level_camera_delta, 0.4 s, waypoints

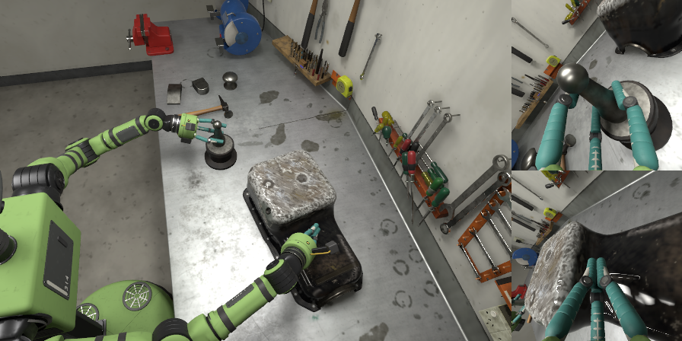R 207 897 423, 51 42 75, 73 23 -64, 2. L -88 919 799, 97 24 -2, -8 22 -97, 51. Camera 1042, 3 82 57, 100 -4 0

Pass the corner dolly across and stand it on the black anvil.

R500500501501499500498 L500504500501502502515
